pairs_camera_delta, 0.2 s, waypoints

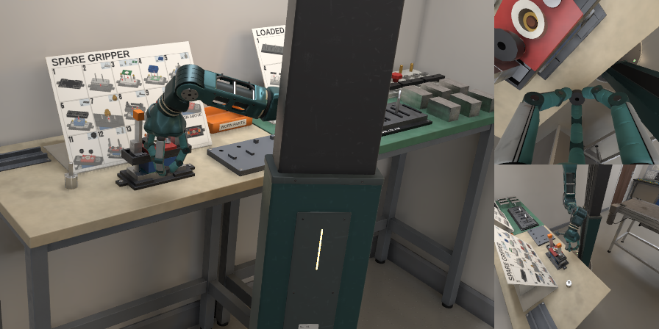R -198 6 1710, -7 90 43, 79 32 -53, 20, tips 0 -17 152, 16 9 152, -16 9 152. Base. Camera 821, 8 -90 -42

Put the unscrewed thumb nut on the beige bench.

position x=-3 y=+34 z=+12 rotation rx=-0.3 ry=-0.7 rz=-0.1 grip=-15 thumb thumb_x=+0 thumb_y=+10 thumb_z=-4 index index_x=-14 index_y=-7 index_z=-7 middle middle_x=+13 middle_y=-5 middle_z=-6 | base forward=+0 left=+0 turn_left=+0.0
